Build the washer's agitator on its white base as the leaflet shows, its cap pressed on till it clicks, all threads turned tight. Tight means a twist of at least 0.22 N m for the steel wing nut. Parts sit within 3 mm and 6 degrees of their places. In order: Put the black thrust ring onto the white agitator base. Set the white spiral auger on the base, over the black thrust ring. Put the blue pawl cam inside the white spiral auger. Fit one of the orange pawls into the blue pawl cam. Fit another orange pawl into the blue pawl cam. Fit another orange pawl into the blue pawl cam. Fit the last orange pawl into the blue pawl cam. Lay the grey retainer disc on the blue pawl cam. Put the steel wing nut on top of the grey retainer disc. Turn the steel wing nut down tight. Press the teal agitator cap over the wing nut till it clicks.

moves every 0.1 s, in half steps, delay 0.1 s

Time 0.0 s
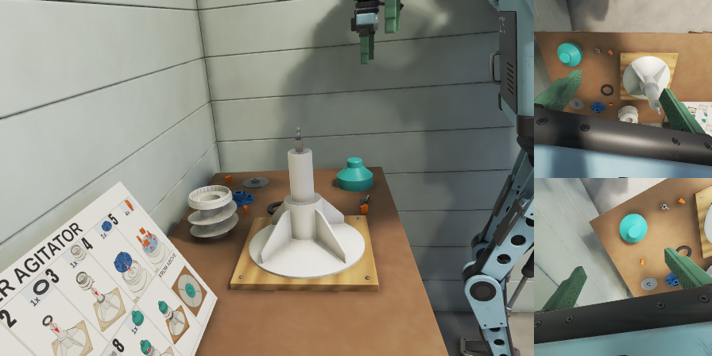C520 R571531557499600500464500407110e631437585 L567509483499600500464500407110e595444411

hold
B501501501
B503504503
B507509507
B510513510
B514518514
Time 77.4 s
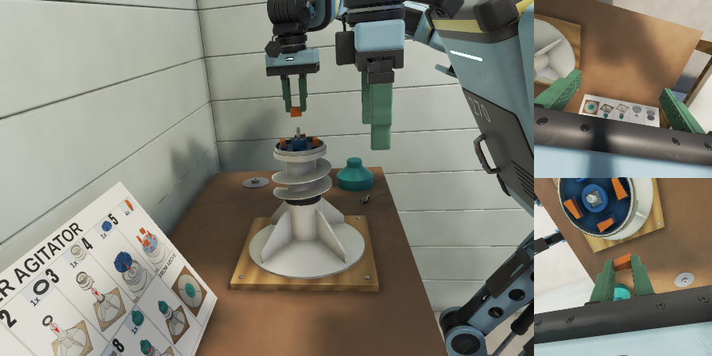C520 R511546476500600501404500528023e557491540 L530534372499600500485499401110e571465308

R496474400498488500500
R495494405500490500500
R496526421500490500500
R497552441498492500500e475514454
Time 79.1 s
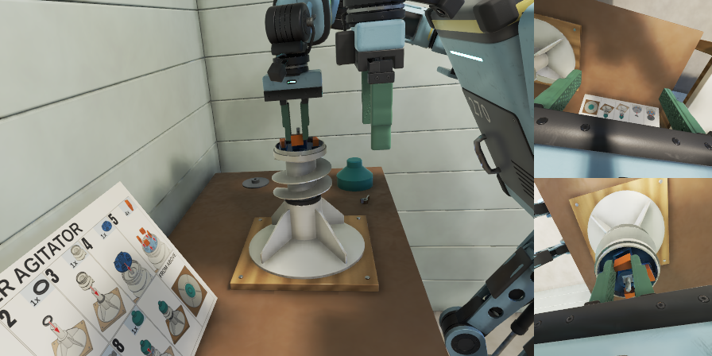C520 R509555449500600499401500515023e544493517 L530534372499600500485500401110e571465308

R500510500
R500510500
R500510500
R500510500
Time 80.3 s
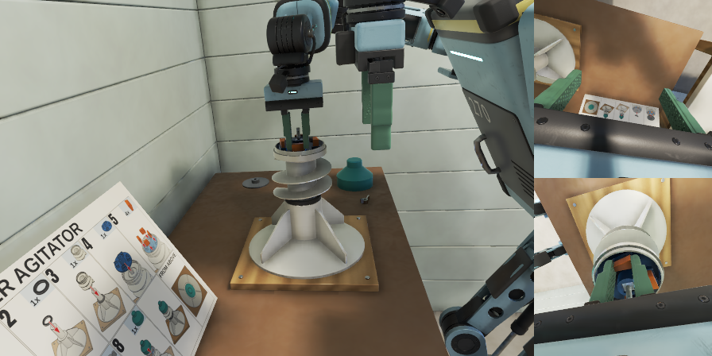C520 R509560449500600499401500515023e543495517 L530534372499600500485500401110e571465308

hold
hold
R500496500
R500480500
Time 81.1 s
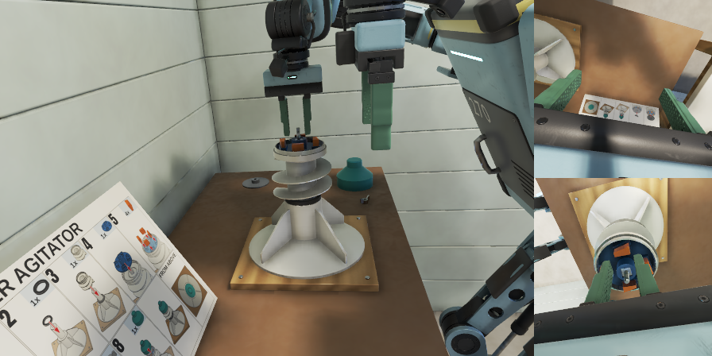C520 R510552452500600501401500511031e544492518 L530534372499600500485500401110e571465308

R504496600510478500500e531496563
R500514609510478500500e534504568
R496524608510478500500e534514566
R491532605510478500500e532520560
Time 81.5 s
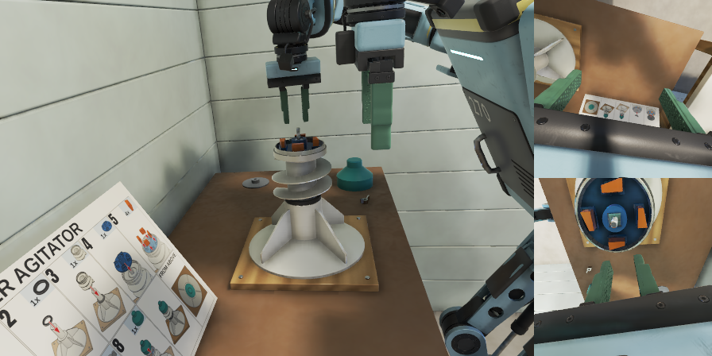C520 R511551473500600508400500496031e551492531 L530534372499600500485500401110e571465308

R489536603511478502500e534524558
R486536602509478502500e535522554
R486540602511478502517
R481542599511478504500
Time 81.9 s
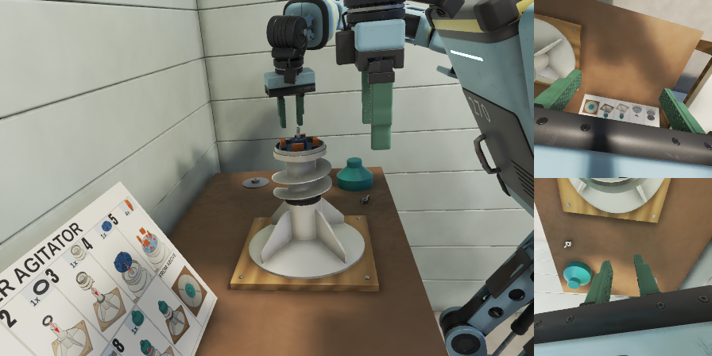C520 R509559495497599515402500479032e559496544 L530534372499600500485500401110e571465308

R479546597509478504500
R475546596509478504500
R473546596509478504500e529522530
R472548594510478506500e529518526
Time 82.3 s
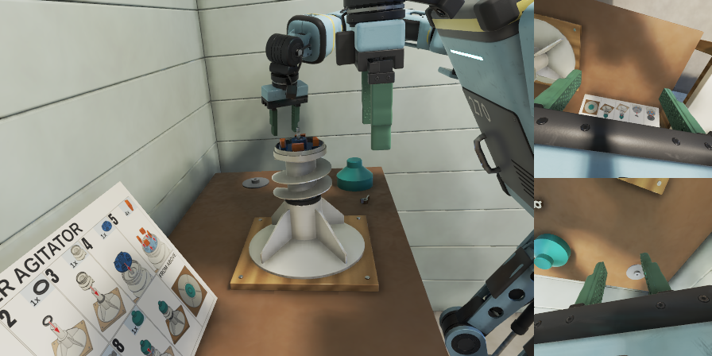C520 R504569517492597521407500463048e566503553 L530534372499600500485500401110e571465308

R469548591510478506500
R467552590510478506500
R465552588510478506500
R463554588508478506500
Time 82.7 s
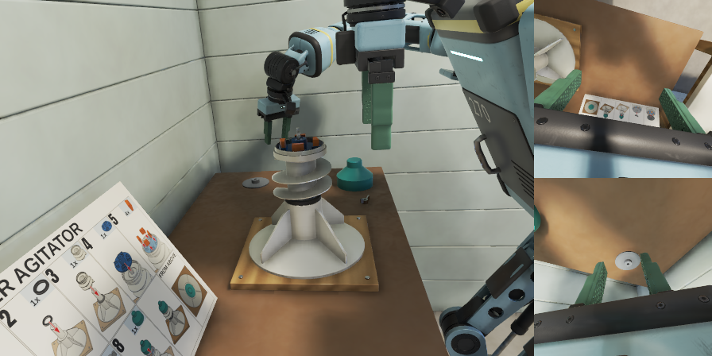C520 R498580537485595526415500448048e571508558 L530534372499600500485500401110e571465308

R462556585508478506500
R459558583508478508500
R459558579508478508500
R456562578506478509500
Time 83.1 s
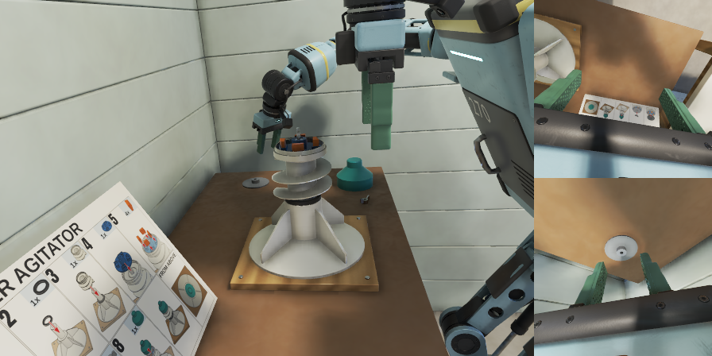C520 R490592556476593528424501435048e573515560 L530534372499600500485500401110e571465308

R455564572506478509500
R456570567506478509500e473538481
R458572557506480509500e472544476
R468562538504484509500
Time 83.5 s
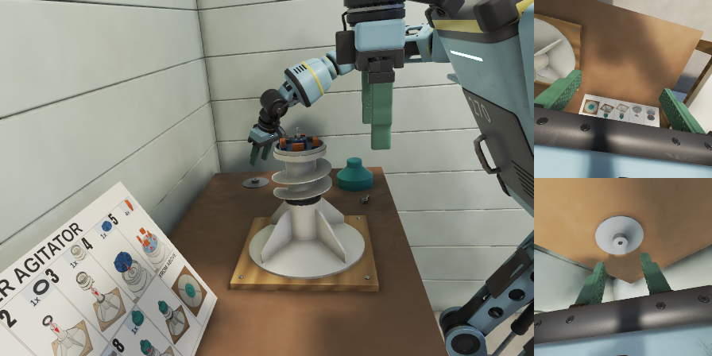C520 R481607572467590528436501423048e570523558 L530534372499600500485500401110e571465308

R482550519503488505500
R491528504501494504500
R496508499500498502500
hold
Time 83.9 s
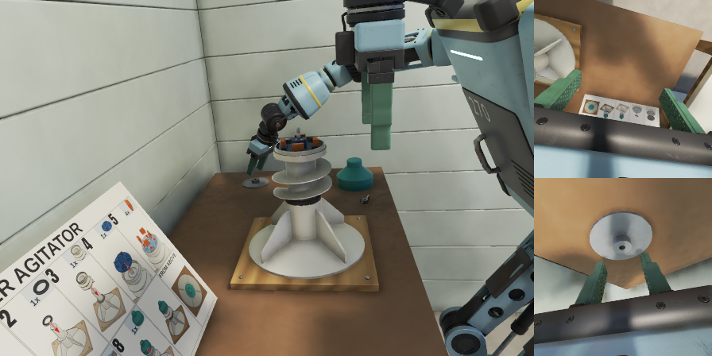C520 R478616576462588527442500419048e566530554 L530534372499600500485500401110e571465308

hold
R498512498
R496524499
R498530498
R500528500
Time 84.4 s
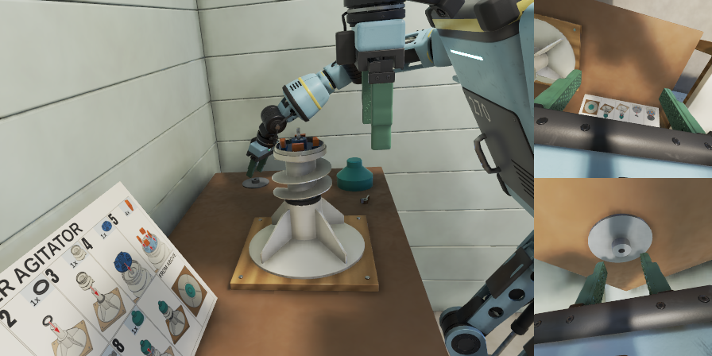C520 R478618576462588527442500418048e565532553 L530534372499600500485500401110e571465308

R500524500
R500518500
R500512500
hold
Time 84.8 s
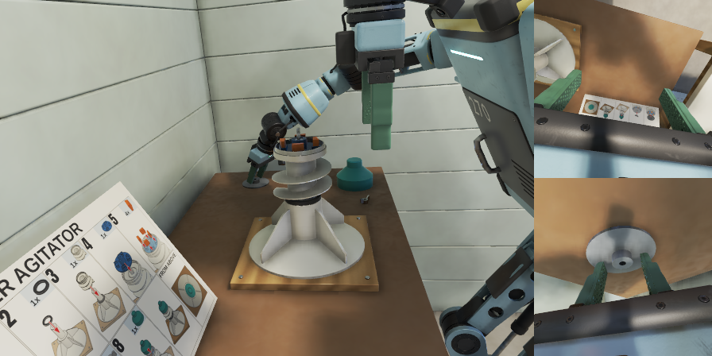C520 R477623576462588527442500418048e564536551 L530534372499600500485500401110e571465308

hold
R500500500500500500460
R500500500500500500460
R500500500500500500460
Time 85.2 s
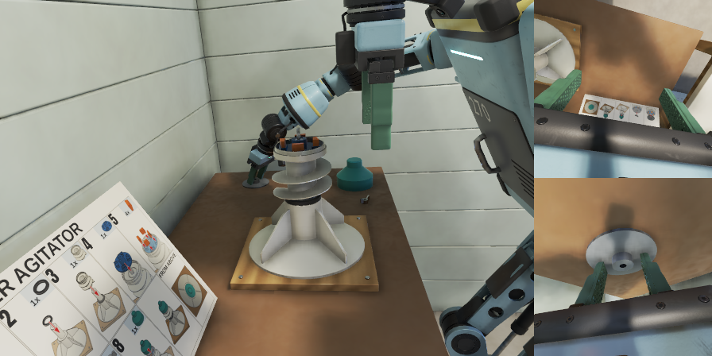C520 R477624576462588527442500418041e564536551 L530534372499600500485500401110e571465308

R500500500500500500466
hold
hold
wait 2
R500478498500496500500
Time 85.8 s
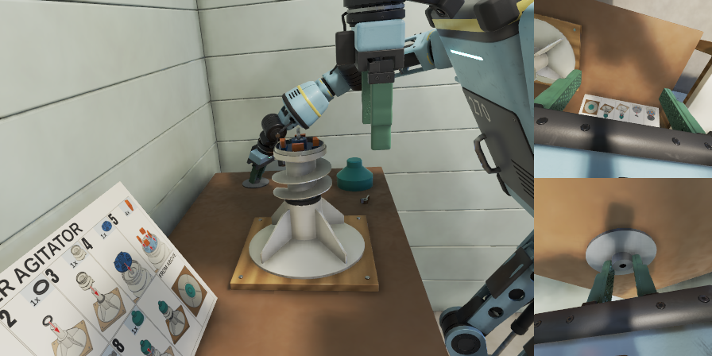C520 R477624576462588527442500418027e564536551 L530534372499600500485500401110e571465308

R501452494500492500500
R505426476500484500500
R512414454500474500500
R517410439498468500500
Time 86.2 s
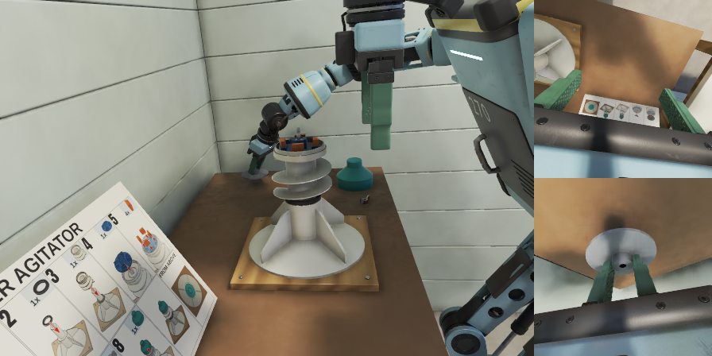C520 R478612572459588524450500414027e567530555 L530534372499600500485500401110e571465308

R520416428498468500500e538448530
R521420421500468500500
R524426417500466498500
R525430412500466498500
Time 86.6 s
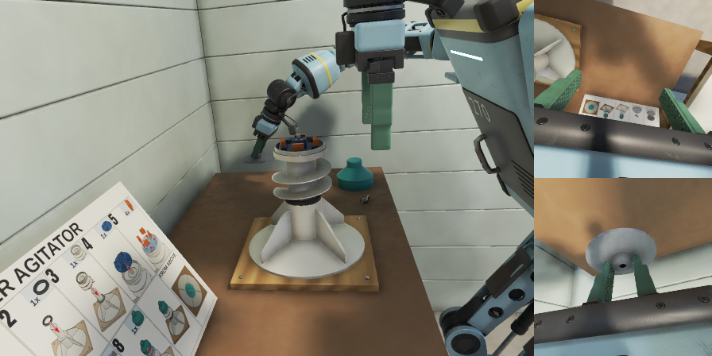C520 R482594556454588514472500404027e576519562 L530534372499600500485500401110e571465308

R525432412500468500500
R525432410500468500500
R526434408498466498500
R526438408498468498500e504470499
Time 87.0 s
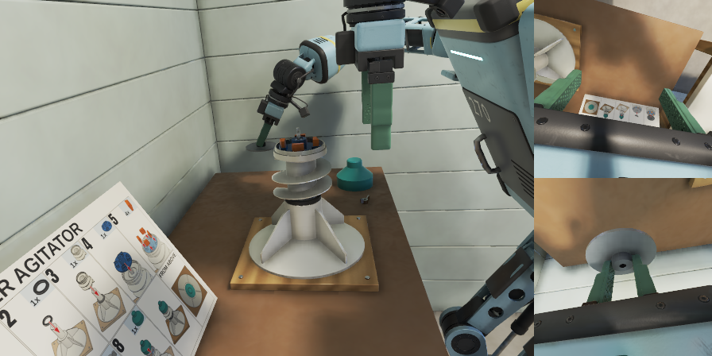C520 R487580537453588502496500400027e581513565 L530534372499600500485500401110e571465308

R526440408500468500500
R528440405500468500500
R530442405500468498500
R530444405500466500500
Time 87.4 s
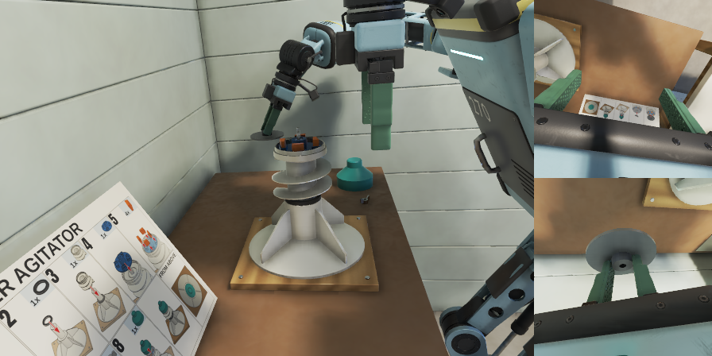C520 R493567517454588491519500402027e582507564 L530534372499600500485500401110e571465308

R529446403500466500500
R529446403500468500500e477466479
R529446403500468498500
R529450403500468498500
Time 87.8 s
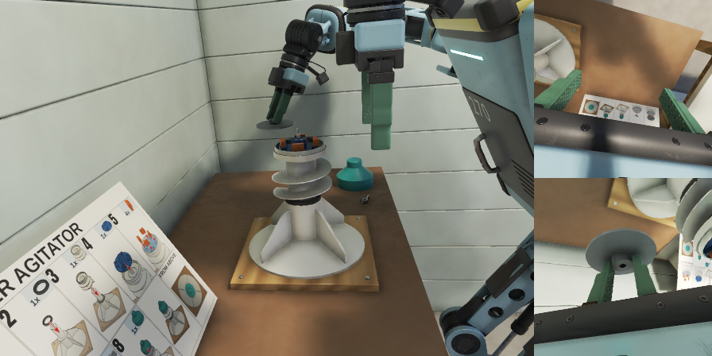C520 R498555496457588480543501410027e578502561 L530534372499600500485499401110e571465308

R531454401498468500500
R533458400498468500500e468470466
R535462400500468500500e464466459
R533472400500470500500e461472455
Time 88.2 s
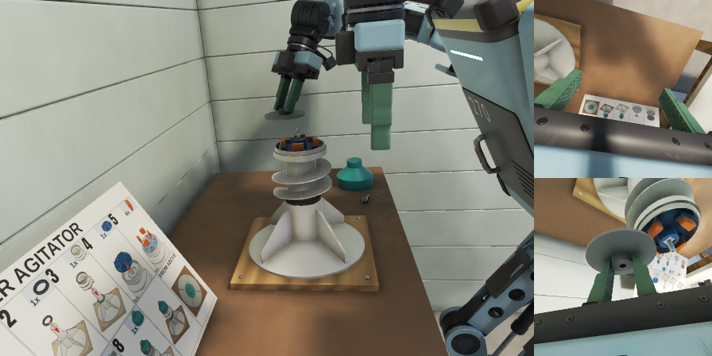C520 R505545474463588471563500422027e571495554 L530534372499600500485499401110e571465308

R530488407498472500500
R520510436498478498500
R512522464500484500500
R505518487500492500500
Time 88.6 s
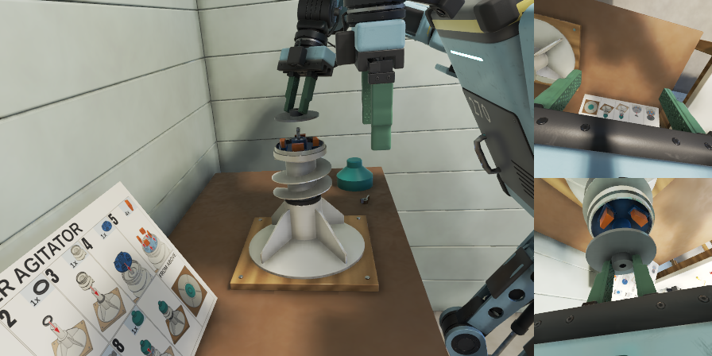C520 R510544457470588464576500435027e562492546 L530534372499600500485500401110e571465308

hold
hold
hold
R498506500
R498510498
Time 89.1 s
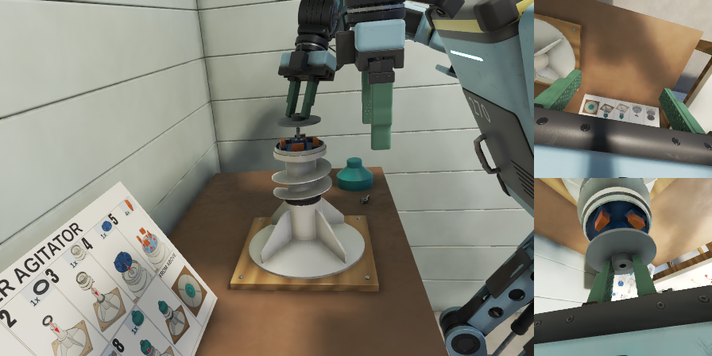C520 R510545456471588464578500437027e561493545 L530534372499600500485500401110e571465308

R498510498
R500510500
R500510500
R500510500
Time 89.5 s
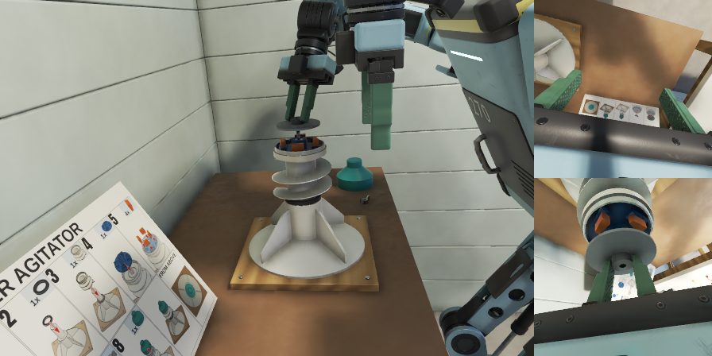C520 R510548456471588464578500437027e560494545 L530534372499600500485500401110e571465308

R500510500
R500510500
R500510500
R500510500
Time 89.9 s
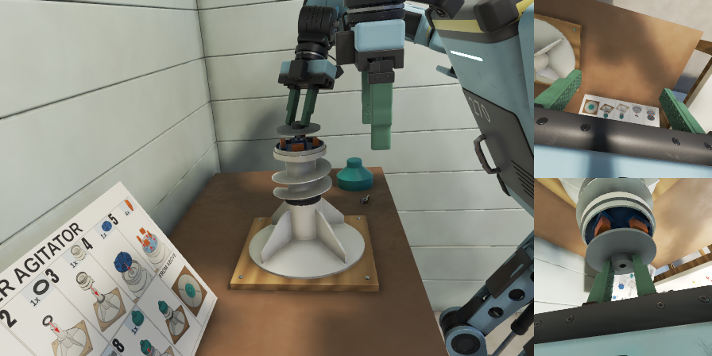C520 R510550456471588464578500437027e560495545 L530534372499600500485500401110e571465308

R500510500
R500510500
R502512500
R502510500
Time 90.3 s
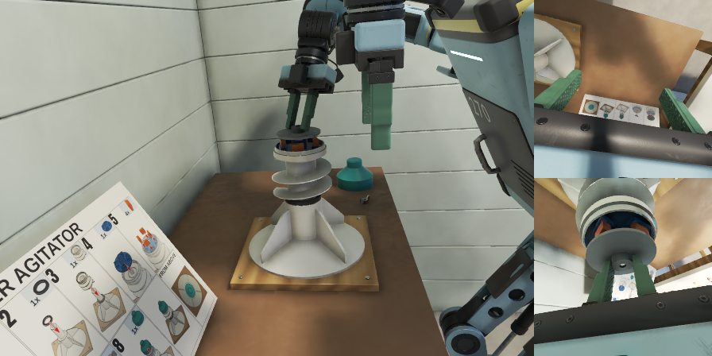C520 R510552456471588464578500437027e560496545 L530534372499600500485500401110e571465308

R500510500
R500510500
hold
R500502500
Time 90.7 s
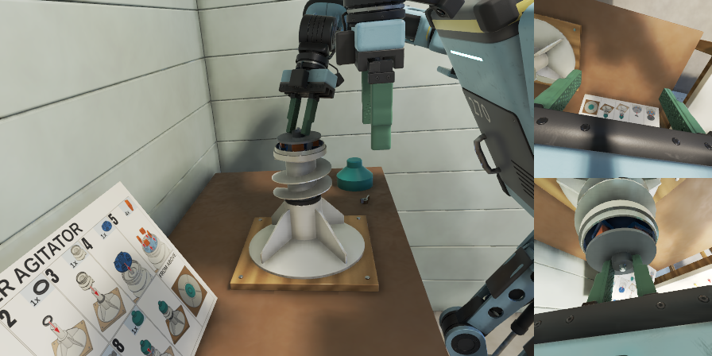C520 R510554456470588464578500437027e559497545 L530534372499600500485500401110e571465308

hold
hold
R500502500500500500515
hold
hold
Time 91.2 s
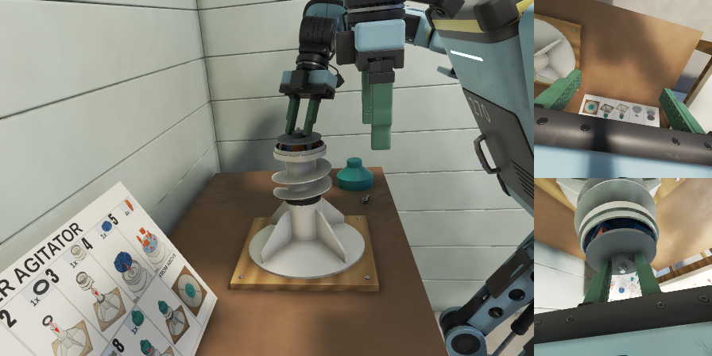C520 R510555456470588464578500437040e559498545 L530534372499600500485500401110e571465308

hold
R498488500
R498470500e506482499
R500454508502502498500e510474500
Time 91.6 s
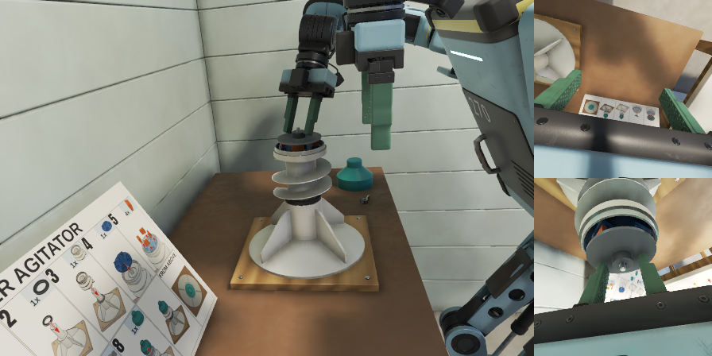C520 R510553456470588464578500437042e559497545 L530534372499600500485500401110e571465308

R499446521505502497500e515472505
R497462542507504494500e522482516
R497496568507506494500e529504530
R503528585508506492500e536520543
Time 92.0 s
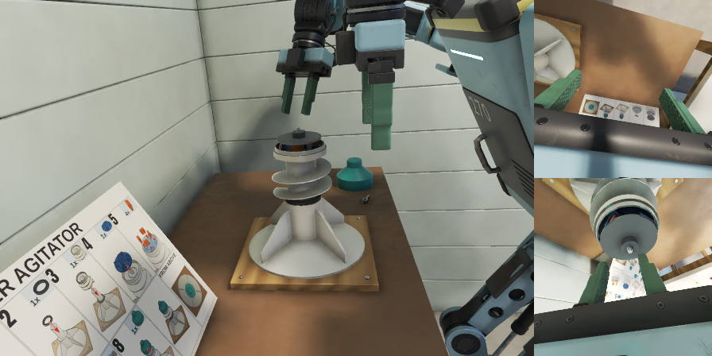C520 R510544463472590467576500435042e563492546 L530534372499600500485500401110e571465308

R510550590510506491500e536528543
R517564584510506491500e538528543
R523572581510508491500
R530576577510508491500
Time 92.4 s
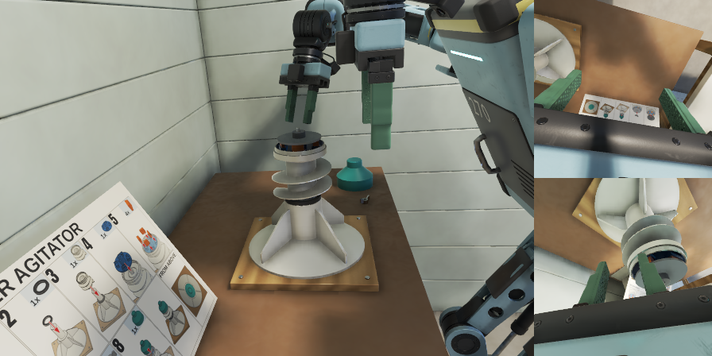C520 R513556481477594475573500432042e571498555 L530534372499600500485500401110e571465308

R537578572510508491500
R542576566510508491500
R545576564510508490500
R551578560508506490500e541528526
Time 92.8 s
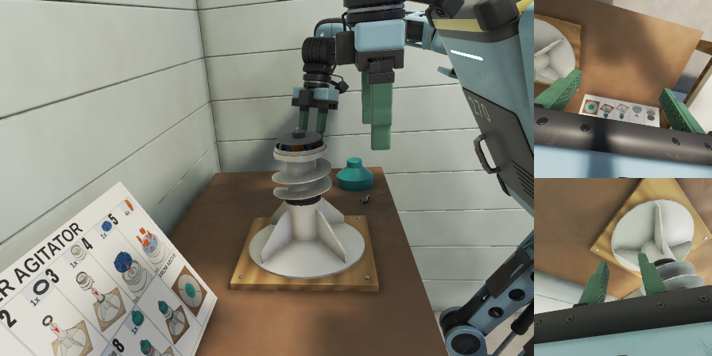C520 R521573497482597483569500427042e580506563 L530534372499600500485500401110e571465308

R556578555508506490500
R561574550510508491500
R566574547510508491500
R571574541508506490500
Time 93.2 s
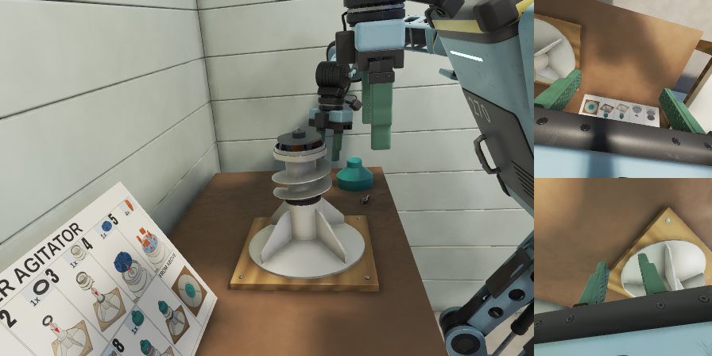C520 R534589508488599490565500424042e589512568 L530534372499600500485500401110e571465308

R574572537508506490500
R577572530508508490500
R579572523508508490500
R565566516508506490500
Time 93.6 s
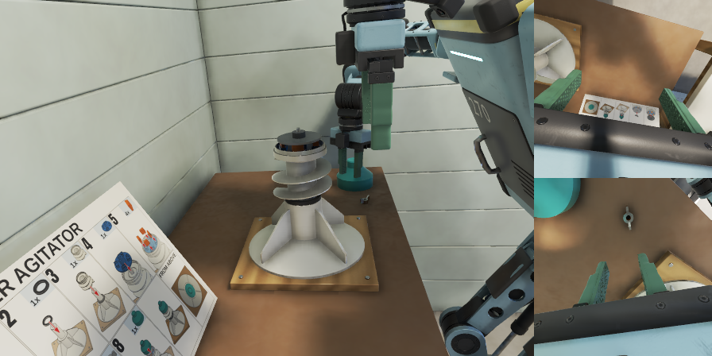C520 R550605515495600496560500420042e598519571 L530534372499600500485500401110e571465308

R543554509506504492500
R523536503
R508516500502502498500
hold
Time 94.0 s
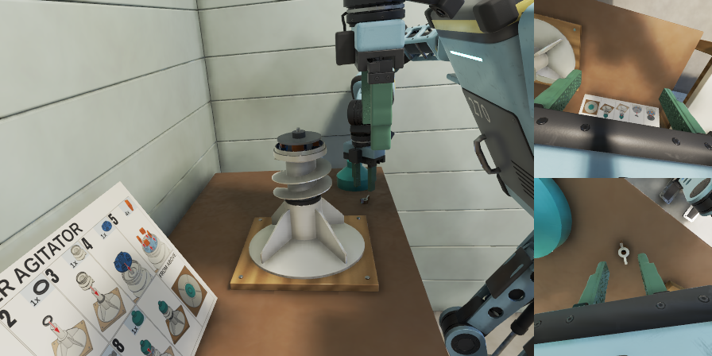C520 R559616516500600500558500419042e599524571 L530534372499600500485500401110e571465308

hold
hold
R500514500
R502530500
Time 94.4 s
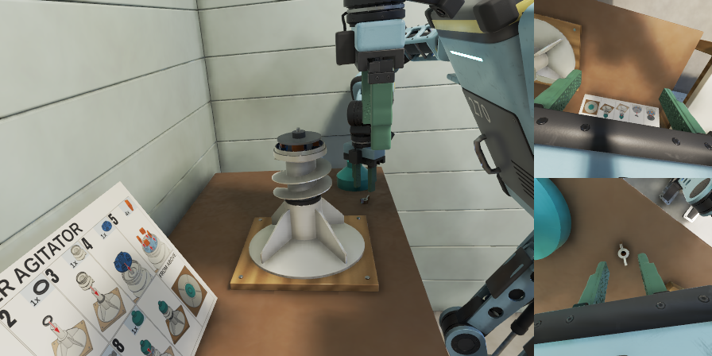C520 R559616516500600500558500418042e599524571 L530534372499600500485500401110e571465308

R502536500
R500532500
R502528500
R502524500
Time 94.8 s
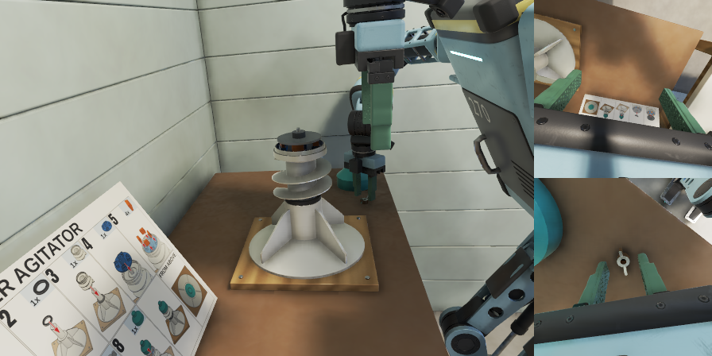C520 R559623516500600500558500419042e596526570 L530534372499600500485500401110e571465308

R500514500
hold
hold
R500500500500500500460
R500500500500500500460
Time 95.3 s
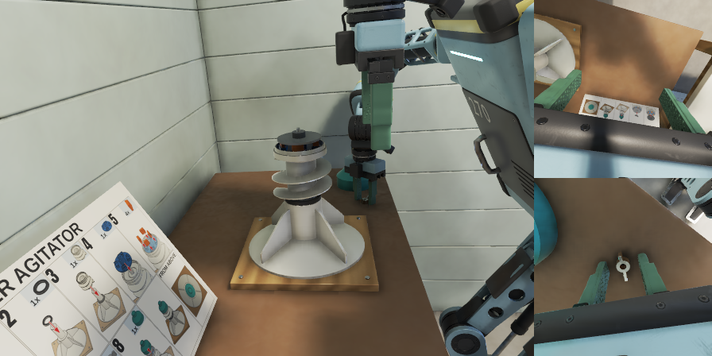C520 R559626516500600500558500419042e594528569 L530534372499600500485500401110e571465308

R500500500500500500460
R500500500500500500472
hold
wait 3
R500480500500502500500
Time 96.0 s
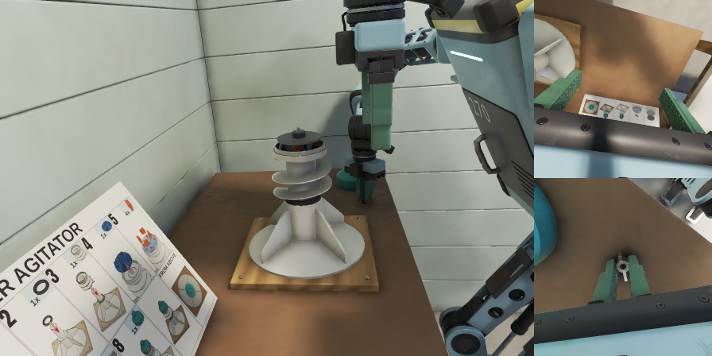C520 R559626516500600500558500419017e594528569 L530534372499600500485500401110e571465308

R496456499
R484430491500504500500
R472414484500508500500
R460408478500508500500
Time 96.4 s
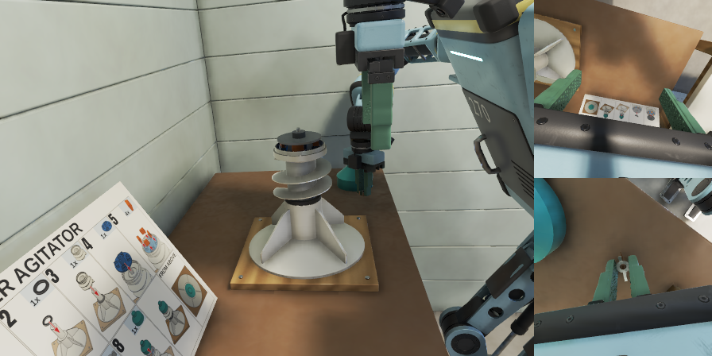C520 R558617516500600500556500417017e597525570 L530534372499600500485500401110e571465308

R455408473500508500500
R454410467500508500500e458458485
R453414464500508500500e450454480
R450416462502508498500e448458479
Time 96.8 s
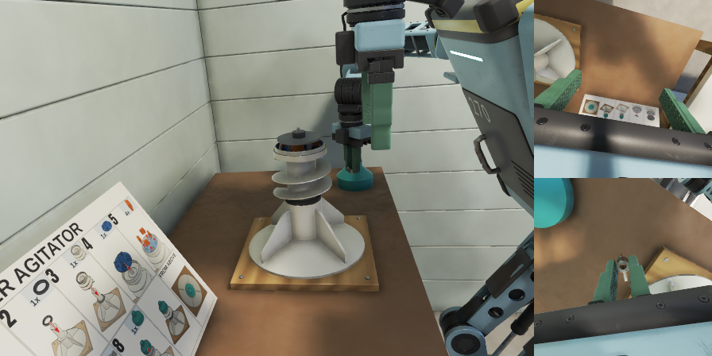C520 R548597510499600499551500414017e592518569 L530534372499600500485500401110e571465308

R449418458502508498500
R449418454500508500500
R450420452500510500500
R452422449500510500500
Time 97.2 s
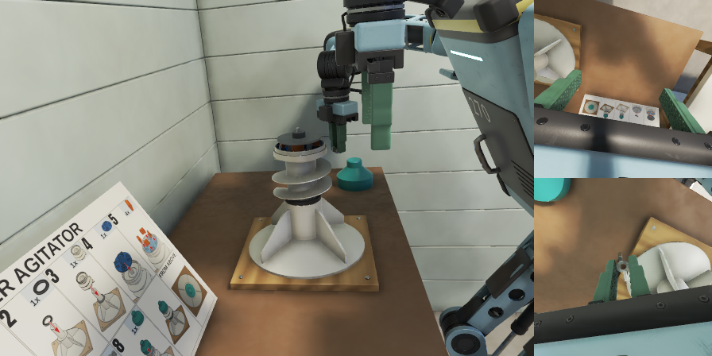C520 R537579501500600500546500411017e580509563 L530534372499600500485499401110e571465308

R453424445500508500500e446454453
R454428441500508500500e450450450
R455430436500508500500
R454432433500508500500
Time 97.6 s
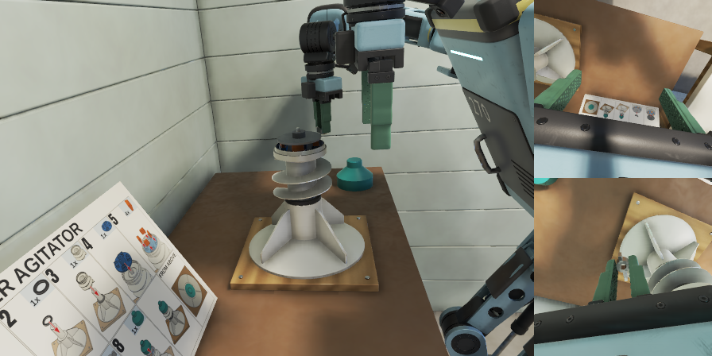C520 R527562490500600500539500408017e568499554 L530534372499600500485499401110e571465308

R457436428500508500500
R458440423498508502500
R461446419498508502500e458464425
R466462415500508500500e459470421
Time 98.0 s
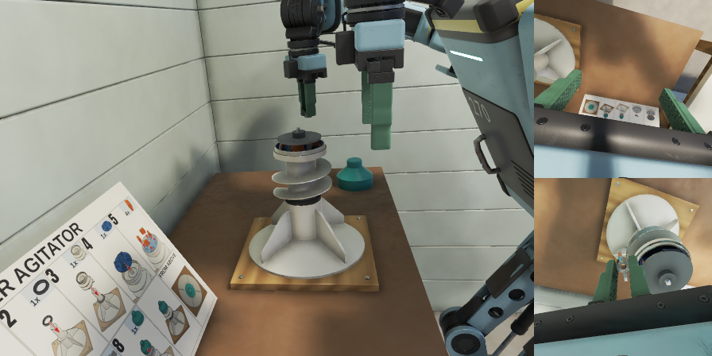C520 R517548475500600500534500406017e557492540 L530534372499600500485499401110e571465308

R471480418500508500500e462482423
R483506442500506500500
R491520467
R497516488
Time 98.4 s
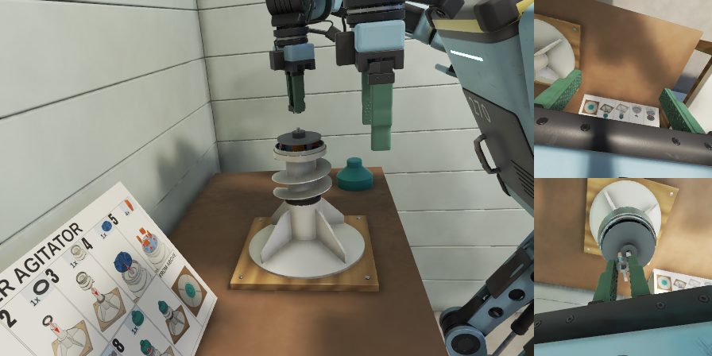C520 R511543458500600500528500404017e549488525 L530534372499600500485499401110e571465308

hold
hold
hold
R500512500
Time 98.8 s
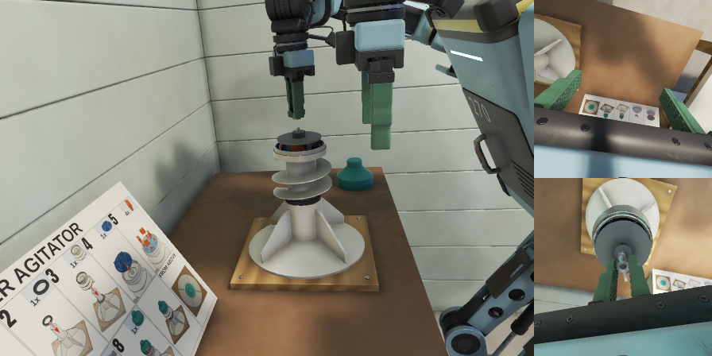C520 R510545457500600500528500404017e548488524 L530534372499600500485500401110e571465308

R500524502
R502524502
R500516500
R500514500
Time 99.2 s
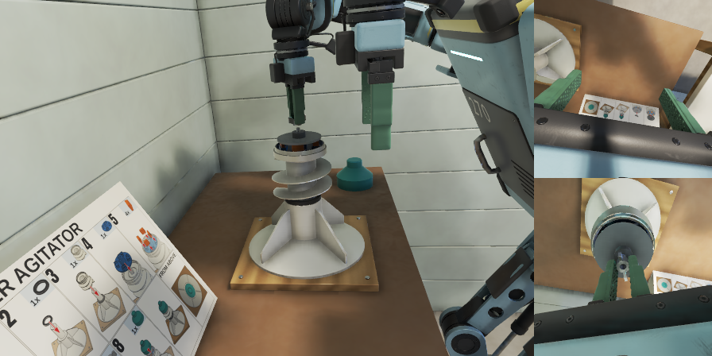C520 R510549457500600500528500404017e548490524 L530534372499600500485500401110e571465308

R500512500
R500508500
hold
hold
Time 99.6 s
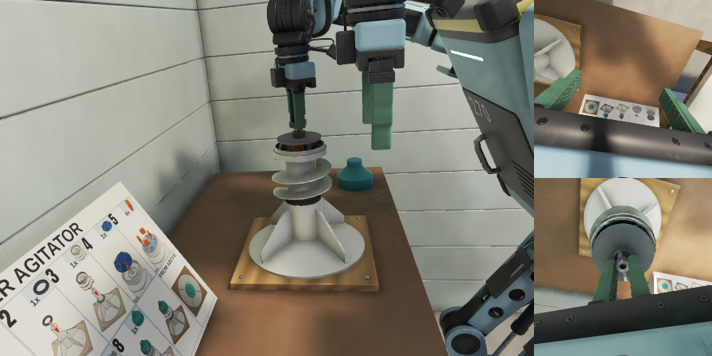C520 R510551457500600500528500404017e547491524 L530534372499600500485500401110e571465308

R500504500500546500500e503488497
R500504500500592500500
R500504500500610500500
R500504500502612500500e506478492
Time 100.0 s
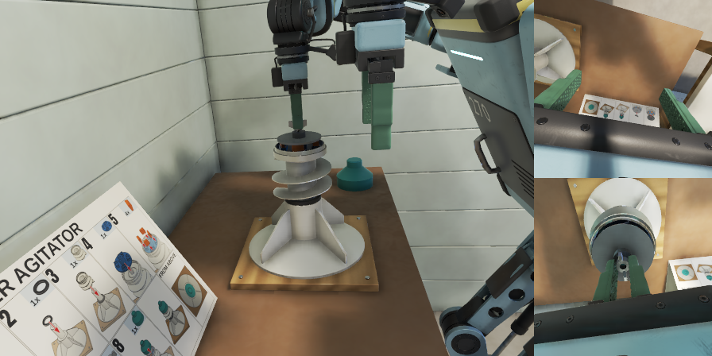C520 R510551457500600500486500401017e548489524 L530534372499600500485500401110e571465308

R500504500502610500500
R500504500500610500500e508474490
R500504500500612500500
R500504500500612498500e509472488
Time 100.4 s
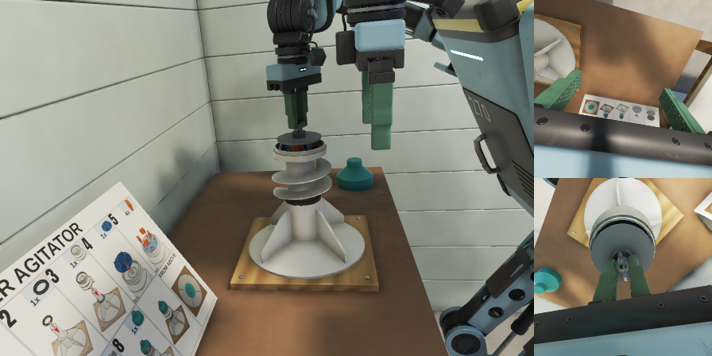C520 R510551457499600500418499443017e550484522 L530534372499600500485500401110e571465308

R500504500500612498500
R500504500502612500500
R500504500502610500500e510472481
R500504500502602500529
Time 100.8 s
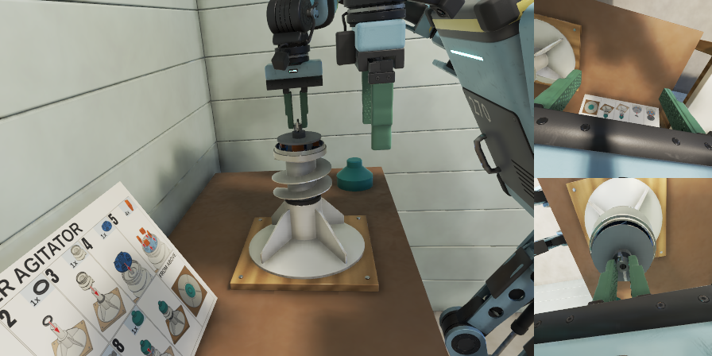C520 R510551457500600500402500522017e551479520 L530534372499600500485499401110e571465308

R500504500502564500500
R498504502500524500500
R498500500
R500500500500500500500
